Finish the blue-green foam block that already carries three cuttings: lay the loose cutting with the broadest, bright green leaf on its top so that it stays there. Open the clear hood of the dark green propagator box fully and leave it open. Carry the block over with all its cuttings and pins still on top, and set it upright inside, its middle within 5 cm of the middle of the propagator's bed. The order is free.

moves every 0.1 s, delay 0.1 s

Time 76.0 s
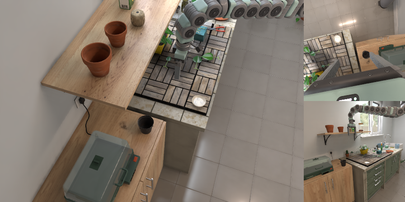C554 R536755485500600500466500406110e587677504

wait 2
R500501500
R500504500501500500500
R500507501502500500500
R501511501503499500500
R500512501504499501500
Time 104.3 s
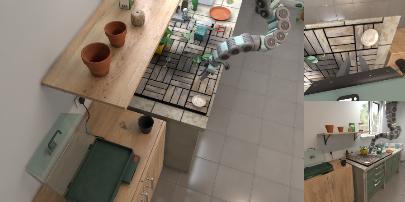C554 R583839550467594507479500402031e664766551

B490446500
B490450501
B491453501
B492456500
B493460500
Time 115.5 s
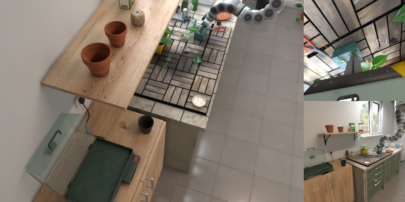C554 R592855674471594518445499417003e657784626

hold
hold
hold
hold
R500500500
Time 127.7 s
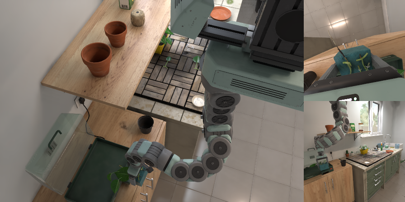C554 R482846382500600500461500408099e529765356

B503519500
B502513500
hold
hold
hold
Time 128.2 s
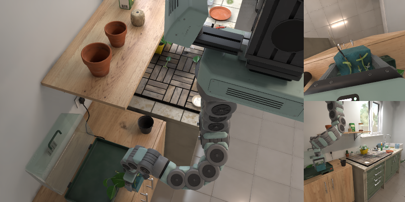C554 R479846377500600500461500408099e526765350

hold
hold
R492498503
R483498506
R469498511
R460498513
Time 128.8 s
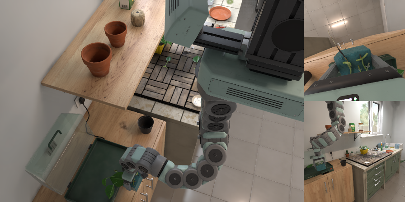C554 R474846379500600500460501408099e520766353

R454497516
R452497516
R452497517
R452497516
R453499516
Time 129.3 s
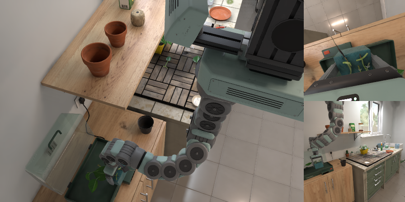C554 R450846387501600501461501408099e497766366

R455502516
R463508512
R472516509
R485522505
R494525501
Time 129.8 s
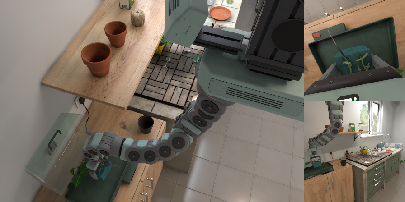C554 R431852394501600501461502408099e482766382

R499522497
R499517498
R499512500
R500509499
hold
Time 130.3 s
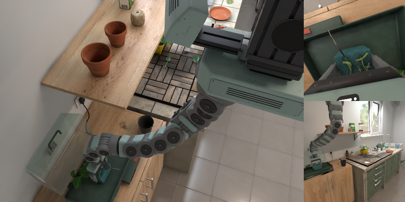C554 R431863394500600500460501408099e482769386

hold
hold
R500503499499500500511
hold
hold
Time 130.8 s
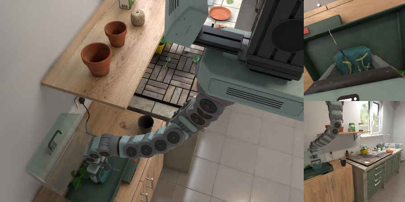C554 R431864394500600501460501408099e482769386

hold
hold
hold
R500495499
R500487499
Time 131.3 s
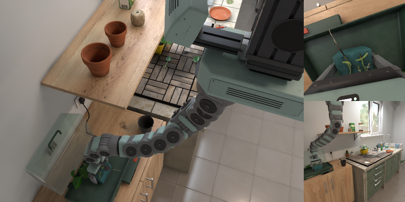C554 R431864394500600501460501408110e482769386

R499477499
R499468500
R500463501
R504462499
R516469493e510487476
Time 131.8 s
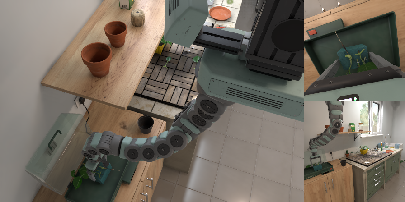C554 R431849394499600500460500408110e484764378

R534481486
R547491483
R551496483
R543496486e532498471
R531498489e521493477
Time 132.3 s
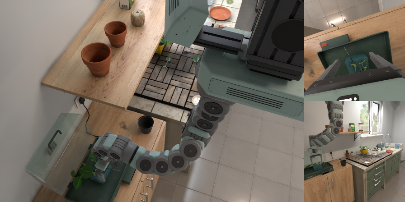C554 R450841387499600500460499408110e502763361

R518499494e511492485
R509500497
hold
hold
hold
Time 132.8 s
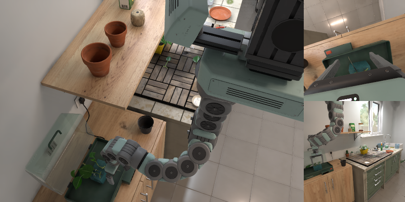C554 R457840384500600500460500408110e505761358

hold
hold
hold
hold
hold
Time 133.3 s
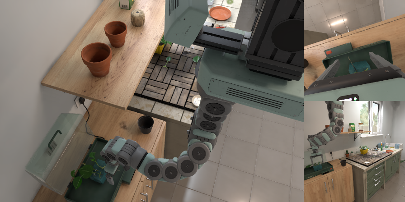C554 R457840384500600501460500408110e505761358

hold
hold
hold
hold
hold
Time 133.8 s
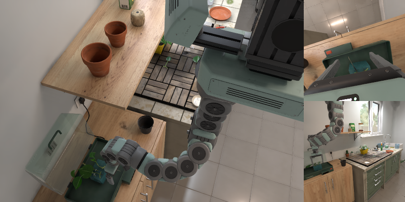C554 R457840384500600501460500408110e505761358

hold
hold
hold
hold
hold
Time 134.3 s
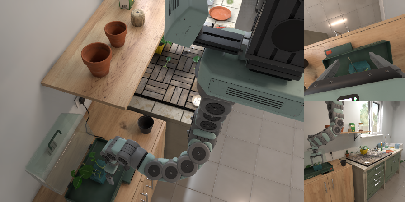C554 R457840384500600500460500408110e505761358

done
